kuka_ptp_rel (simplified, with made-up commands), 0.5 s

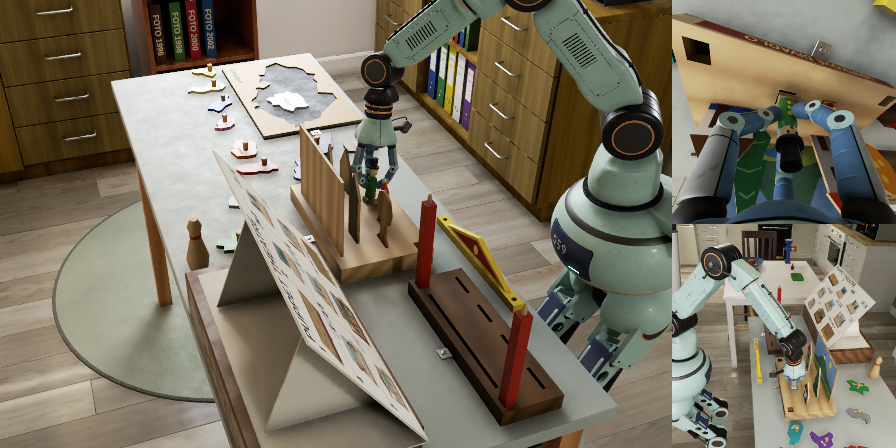R joints 33 28 100 25 46 -128, 449 -230 947, 15 18 -97, 19 96 20, 15, tips 0 -12 145, 16 9 146, -13 8 146. Torso joints 278. Base. Camera 1045 1132 1878, -29 -76 -58, -94 35 1

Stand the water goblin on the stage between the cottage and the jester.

PTP_REL {A1 -2.77, A2 0.52, A3 -1.50, A4 -8.77, A5 0.07, A6 8.97}
GRIP(13.6)
SET_index({index_x -0.9, index_y 1.0, index_z -1.0})
